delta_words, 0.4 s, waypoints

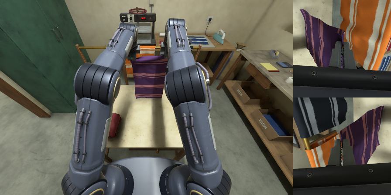R 120 353 636, 1 84 55, 0 55 -84, 3. L -81 370 637, -1 84 54, 0 -54 84, 2. Base. Head 0 50. Camera 1599, 0 77 64, 100 0 0

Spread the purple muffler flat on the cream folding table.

R down 15 near 99 tipnear 3 open 3 L down 14 near 99 tipnear 3 open 2 B500500500 E500500
